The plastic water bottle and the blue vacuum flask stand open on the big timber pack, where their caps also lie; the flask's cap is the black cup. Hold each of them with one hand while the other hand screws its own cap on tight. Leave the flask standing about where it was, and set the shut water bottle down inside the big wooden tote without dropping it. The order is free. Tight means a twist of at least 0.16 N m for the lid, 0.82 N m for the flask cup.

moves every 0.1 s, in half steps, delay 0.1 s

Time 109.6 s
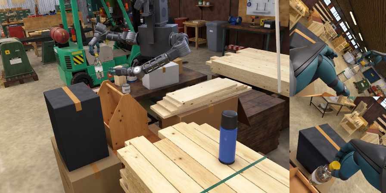C524 R385625774500600500432500427023t516525624i523564625m506563625r490543555e383605877 L431645728458505590591500542096t515512623i521398625m504394625r487393622e556611704

hold
hold
hold
hold
hold
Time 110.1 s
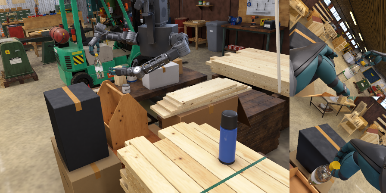C524 R384625774500600500432500427023t516525624i523564625m506563625r490543555e382605877 L431645728458505590591500542096t515512623i521398625m504394625r487393622e556611704

hold
hold
hold
hold
hold
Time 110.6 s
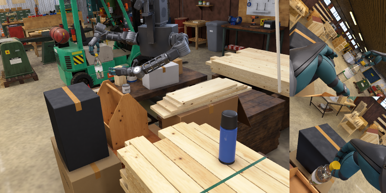C524 R384625774500600500432500427023t516525624i523564625m506563625r490543555e382605877 L431645728458505590591500542096t515512623i521398625m504394625r487393622e556611704

hold
hold
hold
hold
hold
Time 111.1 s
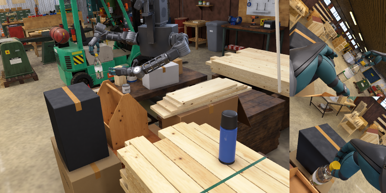C524 R384625774500600500432500427023t516525624i523564625m506562625r490543555e382605877 L431645728458505590591500542096t515512623i521397625m504394625r487393622e556611704

hold
Rt502530490i497483494
hold
hold
hold
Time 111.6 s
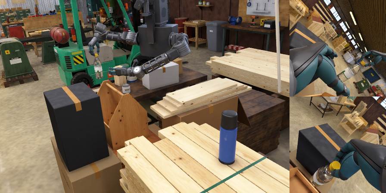C524 R384625774500600500432500427023t516525624i522564625m506563625r490543555e382605877 L431645728458505590591500542096t515512623i521397625m504394625r487393622e556611704

hold
hold
hold
Rt501530489
hold
